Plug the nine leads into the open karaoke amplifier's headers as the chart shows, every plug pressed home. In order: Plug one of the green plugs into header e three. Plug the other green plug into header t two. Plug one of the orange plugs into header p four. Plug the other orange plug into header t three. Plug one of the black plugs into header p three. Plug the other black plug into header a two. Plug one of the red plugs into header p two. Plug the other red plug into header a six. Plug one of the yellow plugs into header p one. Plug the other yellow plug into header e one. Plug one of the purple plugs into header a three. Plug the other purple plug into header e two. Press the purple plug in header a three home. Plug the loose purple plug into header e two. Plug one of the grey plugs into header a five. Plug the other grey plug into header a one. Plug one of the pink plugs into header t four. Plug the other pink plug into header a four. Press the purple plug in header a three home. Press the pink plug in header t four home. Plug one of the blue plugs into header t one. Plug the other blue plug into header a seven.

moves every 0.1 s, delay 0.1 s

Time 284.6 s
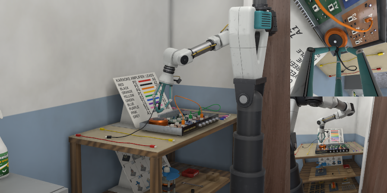C509 R522608797478597500498500400003t500485698i503502698m496502698e623508815

R536509510489535492500e523500502
R543510507491533493500e530502501
R546512502494525495500e536502501
R543514497496517496500
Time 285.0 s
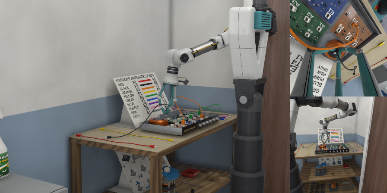C509 R533611800485599493460488409003t500485698i503502698m496502698e629508815

R530517496
R517518496
R506514498500501500500
hold
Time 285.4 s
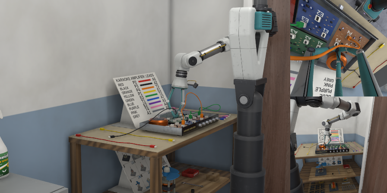C509 R544616800487599492446486417003t500485698i503502698m496502698e638509815

hold
hold
hold
hold
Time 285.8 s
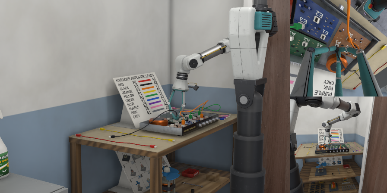C509 R544618800487599492446486417003t500485698i503502698m496502698e638510815

hold
hold
R501500499500497502500t500525490i467481480m533481480
R502501499499495503500t500526490i466480480m534481480
R502503499499495503500i466480479m535480479
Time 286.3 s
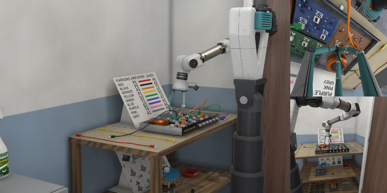C509 R544618800487599492446486417003t500485697i503502698m496502698e638510815

R502504499
R501505499
R500506499
R500507498
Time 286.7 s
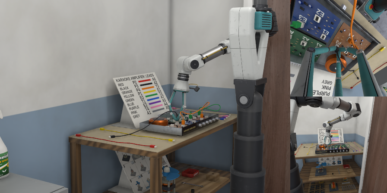C509 R545619800484598490451483415003t500485697i503502698m496502698e639510815

R501508498
R501509498
R501510498
R501510498
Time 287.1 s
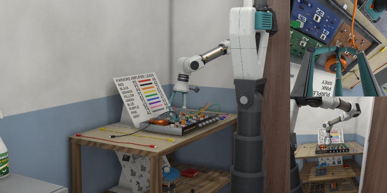C509 R544620800484598490451484415003t500485697i503502698m496502698e639511815

R502510498t500525490
R501507498
hold
hold
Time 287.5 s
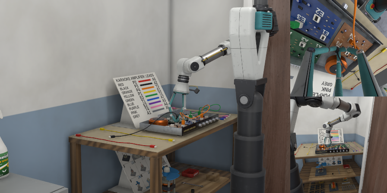C509 R544622800484598490451484415002t500486697i503503698m496503698e639512815

hold
R501503498t500518494i474483485m527484485
R501501498t500515496i477486488m523486488
R501500498t500510497i485490492m515491492
Rt500502500i501499498m500500498
Rt500496502i512506501m489506501
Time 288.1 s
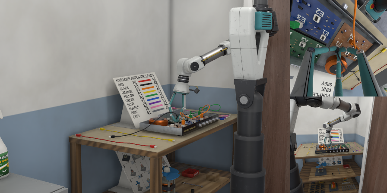C509 R544621800484598490451484415003t500485697i503503698m496503698e639512815

Rt500495502i514506501m488506501
Rt500495502i514506502m489505502
Rt500498501i509504501m496502501
Ri506503500
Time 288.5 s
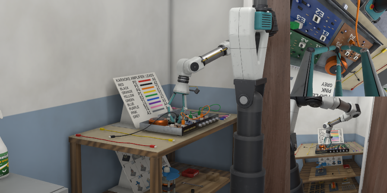C509 R545622800484598490451483415025t500480699i516509699m484509699e639512815

R500498498t500499500i505503501m498501500
R500493498
R500487498
R500481498i502501500
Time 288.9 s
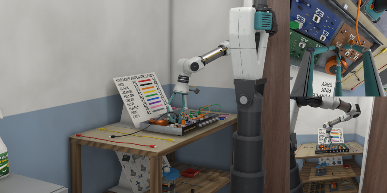C509 R545622800484598490451483415032t500479700i521512700m482510700e639512815

R501477498i500501500
R501473499i498499500
R500470498i496498500
R500467498
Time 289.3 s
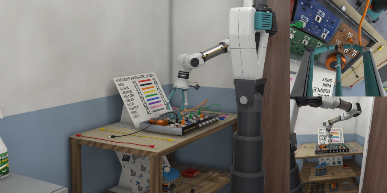C509 R545615800484598490451483415033t500479700i522513700m481511700e641509815

R500466498e507487500
R501474499e505489500
R501485499e503493500
Re502498500
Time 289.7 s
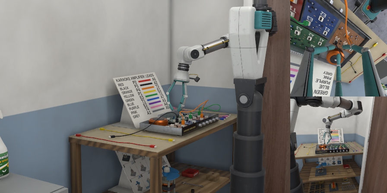C509 R545605800484598490451484415031t500479700i519511700m481511700e643505815

hold
hold
hold
R497479496501497500500t500501500i498499500m501500500
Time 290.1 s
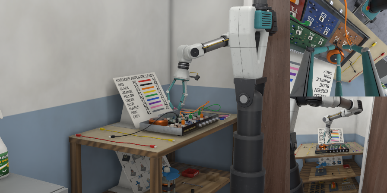C509 R545604800484598490451483415031t500479700i519511700m481511700e643505815

R492461493502491501500t500505499i493496498m506496498
R479454484504479502500t500502500i498499500m502499500
R469463476506468502500t500504499i495497499m504497499e470486503
R458476469508459502500t500499501i502501501m499501501
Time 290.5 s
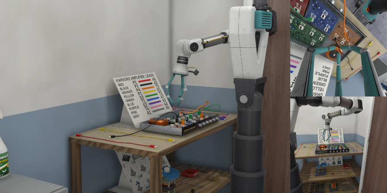C509 R542595799484598491458485410022t500482699i514508699m485508699e643502815

R453487468509455502500t500499500i502501500
R450494466508454503500
R448500466508455503500
R446506465507456503500
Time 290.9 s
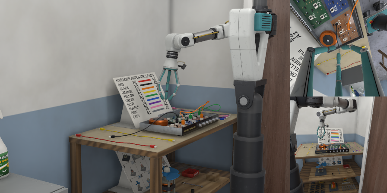C509 R528590789486599492505493400025t500481699i516509699m484509700e626500816

R445510465507457503500
R444513465507457503500e438504482
R443514465507457503500
R443516465507458503500
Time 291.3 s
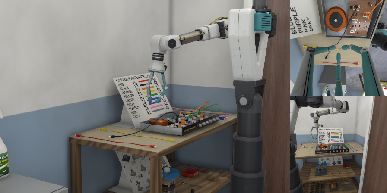C509 R510593779487599493551500414025t500481699i516509699m484509700e605501812

R442518466507458502500
R442519467507458502500
R442519469507458502500
R442520472507457503500e445512458
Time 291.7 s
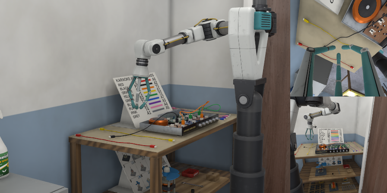C509 R491598769489599494585507448025t500481699i516509699m484509700e583504802

R442522476507457503500
R442527482507457502500
R445532488506459502500
R458538493505468502500
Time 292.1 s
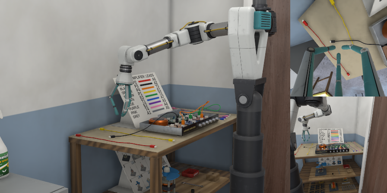C509 R472606761489599496599510494025t500481699i516509699m484509700e565508787

R472539496503479502500
R487535498502489501500
R496528499
R500517499
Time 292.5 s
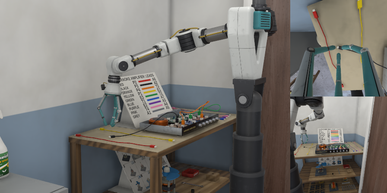C509 R460618760490599497597511523025t500481699i516509699m484509700e555518773

R500508499501500501500
hold
hold
hold
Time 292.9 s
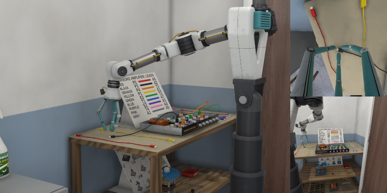C509 R460623760489599497596511525025t500481699i516509699m484509700e554521771

hold
hold
R505503498499500501500t500501500i499500500
R509507497499500502500e508501510
R513511496498500502500
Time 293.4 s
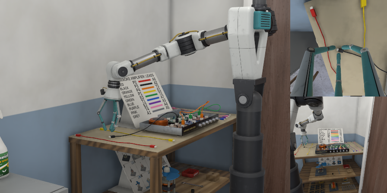C509 R460624760489599497596512525024t500482699i516509699m484509700e555521772

R513512496498500503500
R509512496
R505512497
R502508498
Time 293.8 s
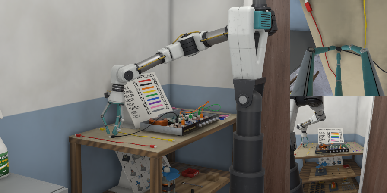C509 R463628759486599495596515525024t500482699i516509699m484509700e558522776

R501505498
R501502497
R502501496
R502501496
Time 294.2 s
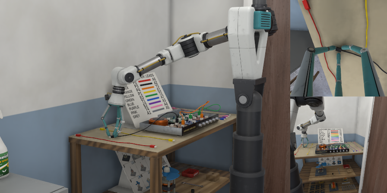C509 R464630759486599495596515524024t500482699i516509699m484509700e559523776

R502502497
R501502499
hold
hold
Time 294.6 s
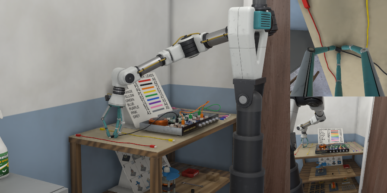C509 R464631758486599495596515525024t500481699i516509699m484509700e559524776

hold
Rt500499500i496497500m504497500
hold
Rm505497500
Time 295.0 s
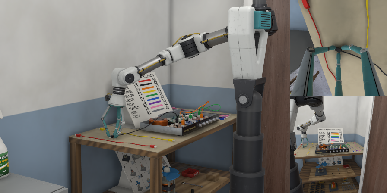C509 R464631758486599495596515525022t500481699i514508699m486508700e559524776

Ri496498500m505498500
Rt500501500i498499499m503499499
Rt500504499i494497498m505497498
hold
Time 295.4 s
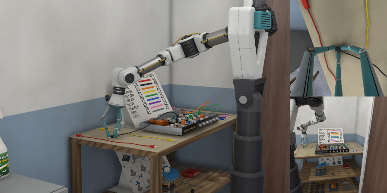C509 R464631758486599495596515525019t500480699i513507700m488506700e559524776

Rt500504499
hold
hold
R501497498t500507498i491496497m509495496
R501494498t500508498m510495496
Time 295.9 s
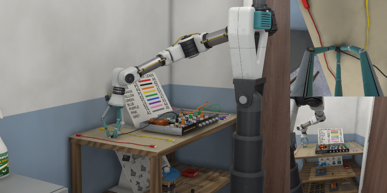C509 R464631758486599495596515525018t500481699i512506699m488506700e559524776

R501490499i490496497
R500486499i490495496m510495496
R500484499
R500484498
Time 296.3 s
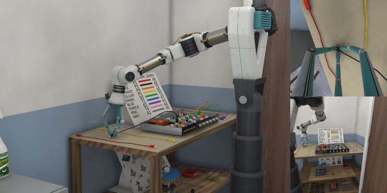C509 R464628758486599495596515525013t500486698i511505699m489504699e559523777

R500488498i491497497m511497497
hold
hold
hold
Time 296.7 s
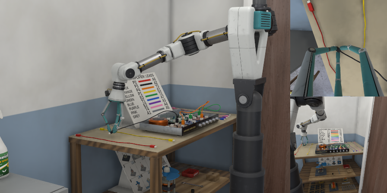C509 R464625758486599495596515524013t500486698i511505699m489504699e559521778

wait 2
R505489501501502500500
R510480504501505501500e508485516
R521473511502510502500m511498496
R533473518502516504500
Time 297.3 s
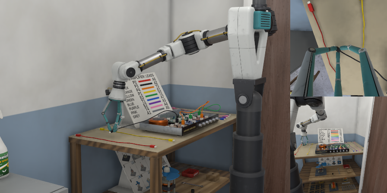C509 R465623758486599496596515523013t500486698i511505699m489504699e560519780

R544476523503521506500
R550480526503525508500
R553486525504526510500
R553491524504527512500
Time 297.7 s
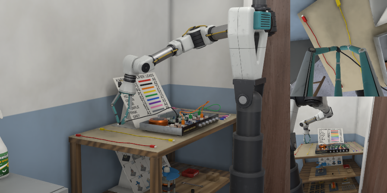C509 R476615766479598503598520503013t500486698i511505699m489504699e573513794

R551496522503527513500
R550499521503527515500
R550502521503526516500
R550505521503524517500
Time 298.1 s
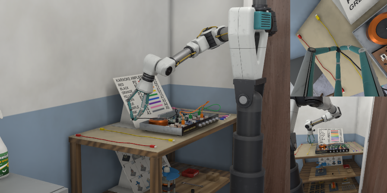C509 R493612775468594515591535476013t500486698i511505699m489504699e592515805

R546508519502521516500
R539512516502516513500
R526516510502510509500
R514518505
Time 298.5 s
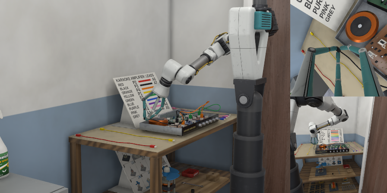C509 R507614782457586527575550456013t500486698i511505699m489504699e610523810

R505513500501502502500
hold
hold
R501500499
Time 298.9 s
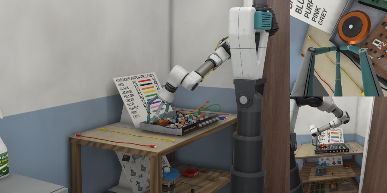C509 R510619784455584530570554454013t500486698i511505699m489504699e614527809

hold
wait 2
R500501499500500501500t500502499i492498498m510498497
R501503498501500502500t500501499i494499498m509499497
R502506498503500505500t499500500i495500499m508500498
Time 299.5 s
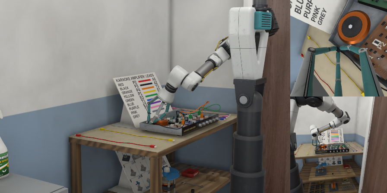C509 R511619784455584530570554454013t500486698i512505699m489504699e614527809

R503507497505500508500m507500498
R503507497508500512500t500499501i495500499m506500498
R504508497509500514500t500499500m505500498
R504509497510500516500t500499500i496501499m505501499e513523493
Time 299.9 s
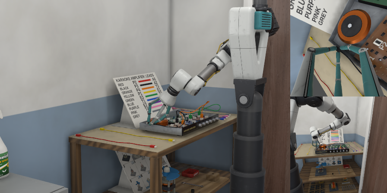C509 R511621784449579534566561456013t500486698i512505699m489504699e616531808

R504509497510500516500
R504509496511500517500m504502499
R504508496510500516500t500501500i498500499m503501499
R504507496510500515500i500499500m500499500
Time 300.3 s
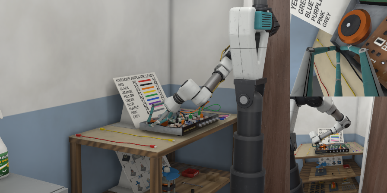C509 R511622783436565542554576464015t500482698i511507699m490505699e619538806

R503505497508500513500t500502499i503499500m498498500
R502504497506500509500
Rt500503499
Rm499500500
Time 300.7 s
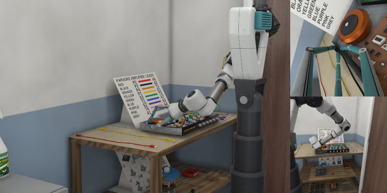C509 R511623783428550548542587472017t500480699i512505699m489504698e621545803

hold
R501500498t500504499
Rt500505499
hold
R501500498500500500500t500506499
Rt500506499
Rt500507498
Rt500499501i497500501m503501501
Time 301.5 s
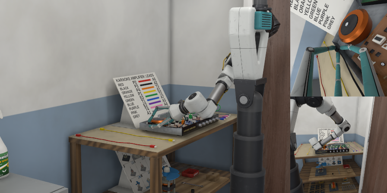C509 R511623783427548549540588473017t500481699i513505699m489504698e621546802

Rt500498501
Rt500498501i496500501m503500501
Ri496498500m504498500
Ri495498500m504498500
Ri495497500m505498500
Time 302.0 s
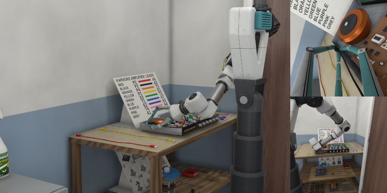C509 R511623783427548549540588473015t500478700i509505700m492504700e621546802

Ri495497500m500501500
Rt500505499i496498498m505498498
Rt500509497i491496495m510494495
Rt500511496i489494494m514492494
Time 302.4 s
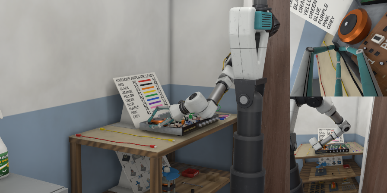C509 R512623783427548549540588473012t500478700i506503700m493504700e621546802

Rt500510497i488494495
Rm513494495
hold
R500497499
R500494499i488495495
R500491499
R500488499
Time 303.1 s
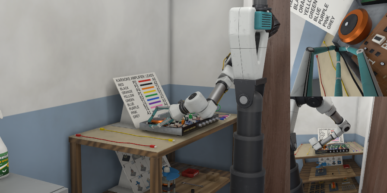C509 R511623783427548549540588473008t500481699i505503699m494503699e621546802

R500485498t500505499i488493495m514493494
R500483498m513493494
R501482498t500507498i490493495
R501484499
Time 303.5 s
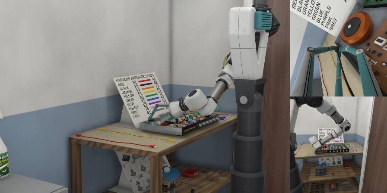C509 R511619783427548549540588473004t500483699i503502698m497502699e622544803

hold
hold
hold
hold
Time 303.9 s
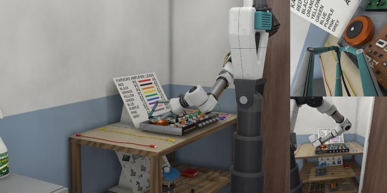C509 R511616783427548548540588473005t500483698i504502698m496502699e623543804

hold
hold
hold
hold
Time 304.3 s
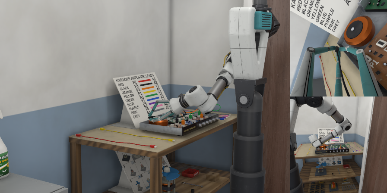C509 R511616783427548549540588473005t500483698i504502698m496502699e623543804

R500489500497501499500t500514495i482490491m519489491
R500480503493502497500t500522492i472484485m528484485e506482509
R499474507485504494500t500522492m529484484e509471514
R499475511478507490500t500522492i472484484
